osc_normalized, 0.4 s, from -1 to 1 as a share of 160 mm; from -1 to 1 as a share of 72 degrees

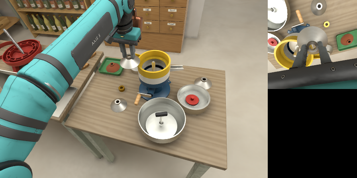R 794 -172 277, 0 0 -100, 22 98 0, 29. Camera 274 -343 721, 60 20 -78, 18 -98 -12

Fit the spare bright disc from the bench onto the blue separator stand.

[0.177, -0.433, -0.069, 0.005, 0.001, -0.022, 1.00]
